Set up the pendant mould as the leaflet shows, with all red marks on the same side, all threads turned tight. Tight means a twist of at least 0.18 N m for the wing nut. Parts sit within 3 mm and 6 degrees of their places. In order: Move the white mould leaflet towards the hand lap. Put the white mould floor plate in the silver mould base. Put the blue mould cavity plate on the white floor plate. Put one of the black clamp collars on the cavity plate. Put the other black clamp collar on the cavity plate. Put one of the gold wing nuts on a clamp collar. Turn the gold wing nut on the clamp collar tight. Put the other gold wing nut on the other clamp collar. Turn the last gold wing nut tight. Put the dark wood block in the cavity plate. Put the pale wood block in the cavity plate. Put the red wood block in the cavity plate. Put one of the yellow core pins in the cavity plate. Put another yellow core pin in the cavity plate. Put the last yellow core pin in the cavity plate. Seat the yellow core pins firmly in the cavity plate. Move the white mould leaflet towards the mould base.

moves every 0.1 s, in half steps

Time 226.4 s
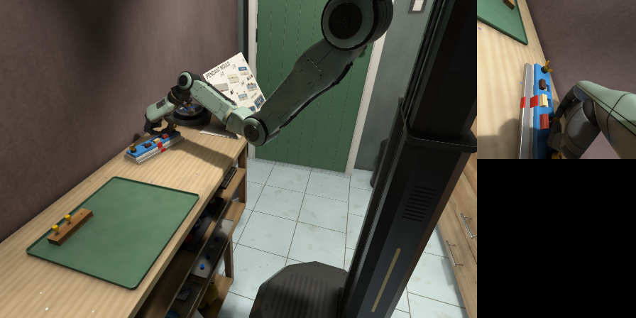C532 R414633514484595528405493470000t522541628i524568631m508553580r487550571e513600456

Rm500500501r500500501
R501502502t501500500i500498499m500500502r500500502
Rm500500503r500500503
Rm500500503
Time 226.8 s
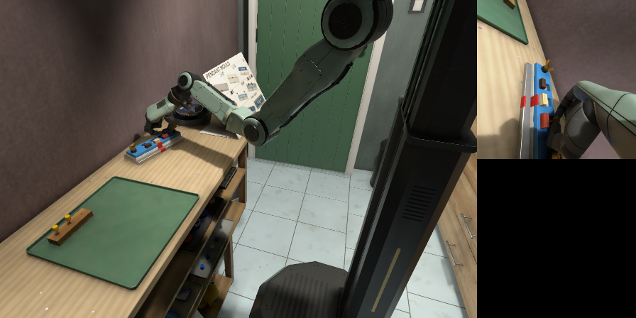C532 R414633514484595528405493470002t523540628i524568630m508553583r487550574e513600456

Rt500501500i500499500
Rm500500499r500500499
Rt500499500i500501500m500500498
hold
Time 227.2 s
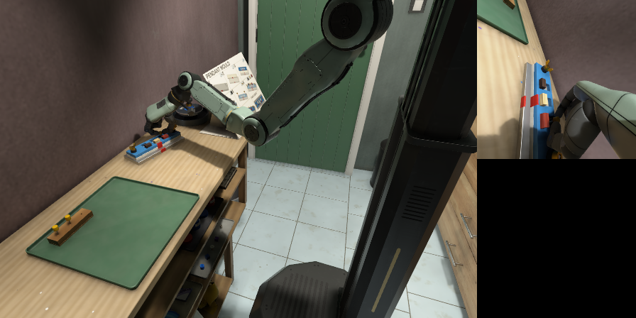C532 R414633514484595528405493470003t522539629i524569631m509553582r487550573e513600456

Rt500499500i500501500
Rt500499500i500501500
Rt500497500i499503500
Rt500496500i499504500
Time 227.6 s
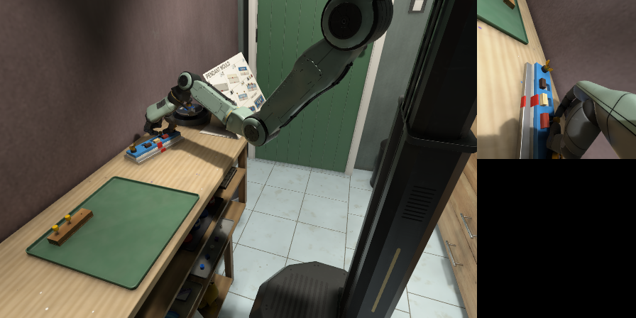C532 R414633514484595528405493470006t522537629i524571631m509553582r487550573e513600456

Rt500498500i499505500m500500503r500499502
Rt500501500m500500505r500499504
Rm499500506r500499505
Rr500500504
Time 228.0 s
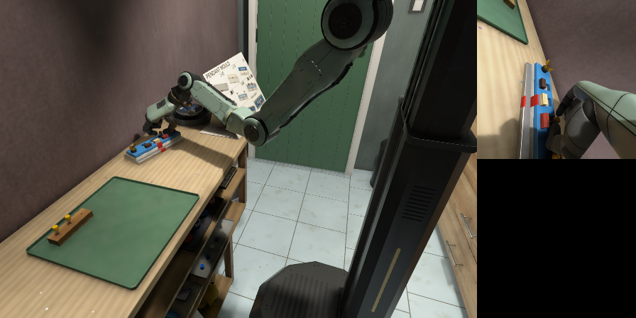C532 R414633514484595528405493470008t522537629i524575631m508552587r487548578e513600456

Rm500500503
hold
Rm500500501r500500501
Rt500499500i500501500
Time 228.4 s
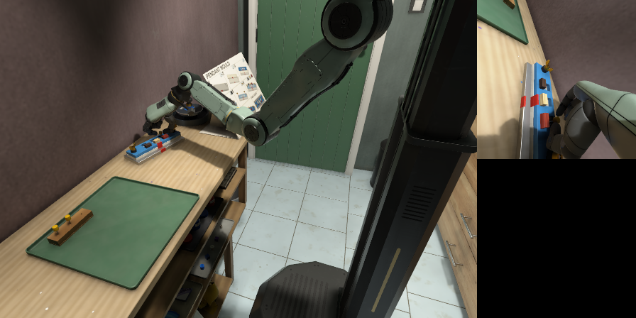C532 R414633514484595528405493470008t522537628i523576631m508552589r487549579e513600456

R500498500
R500494500t500498500i500501500
R500484500t500499500
R500476500t500498500i500502500
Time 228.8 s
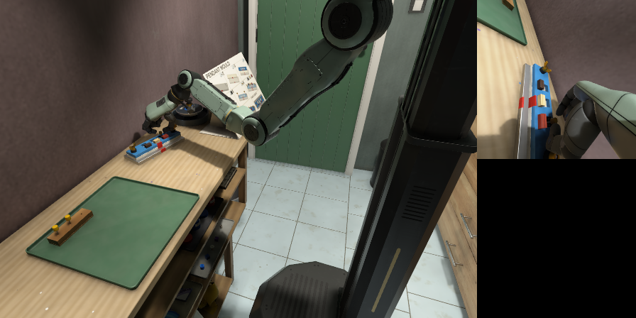C532 R414631514484595528405493470010t522536628i524577631m508552589r487549580e513600457

R500464500
R498456494
R488460464
R478470427498498501500
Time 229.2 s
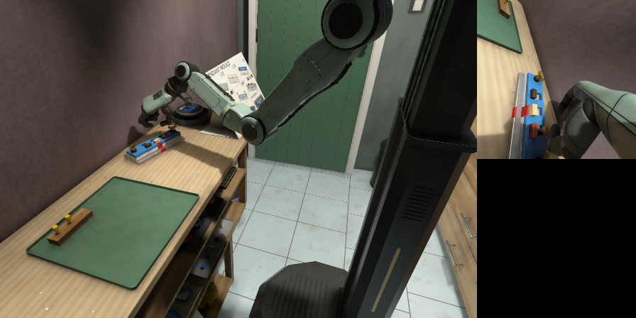C532 R412622508484595528405493470012t522535628i524578631m508552589r487549580e511599456

R471476400496494508500
R469480388494492519500
R470488384489488529500
R470492384486486534500
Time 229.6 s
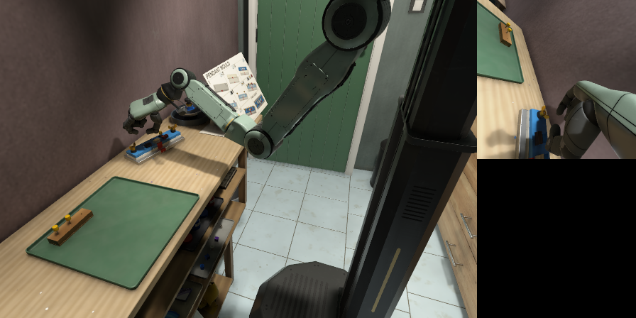C532 R405618483467592521410476464012t522535628i524578631m508552589r487549580e515605446

R468496384486488528500
R465498381487490519500
R462500380489494510500
R462502380491496505500
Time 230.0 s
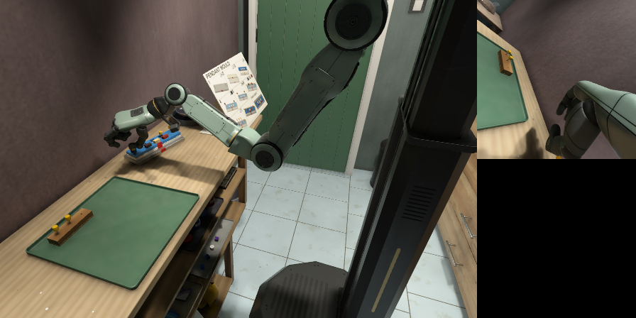C532 R397618457455589511416463461012t522534628i524578631m508552589r487549580e519610435

R462500380494496500500
R463502382498498494500
R462502384504502482500
R460504385511506471500
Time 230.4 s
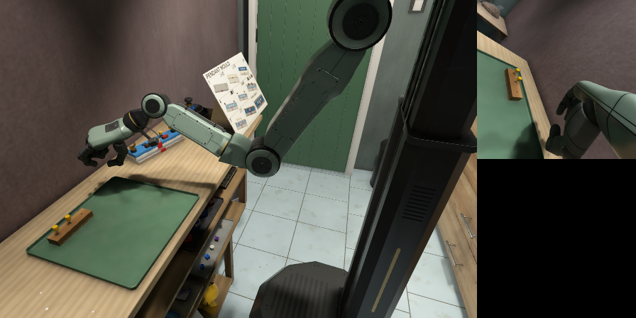C532 R389618431464593512412471461012t522534628i524578631m508552589r487549580e513608427

R457504382518508465500
R457506377519508462500
R461512382514506472500
R464520392508504485500
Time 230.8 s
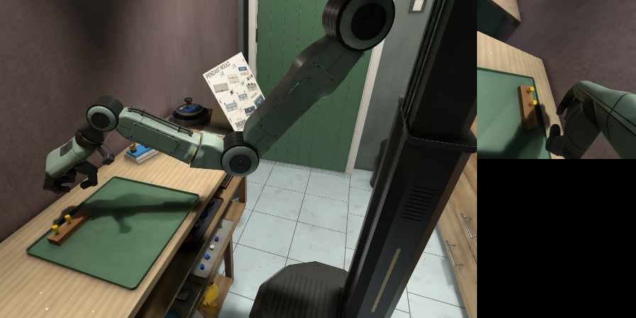C532 R381621405488596525406498465012t522534628i524578631m508552589r487549580e495598413

R474522416504500492500
R483518442
R490512470
hold
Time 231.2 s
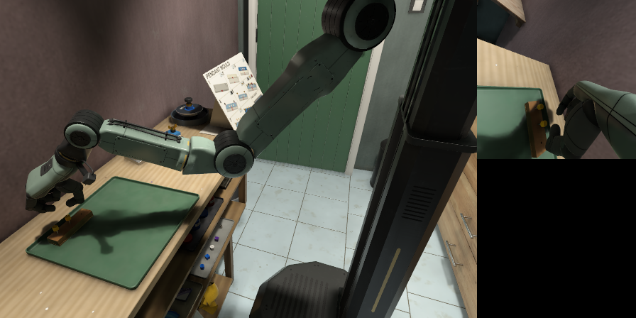C532 R377625394491596526406501465012t522534628i524578631m508552589r487549580e491593406

hold
hold
hold
hold
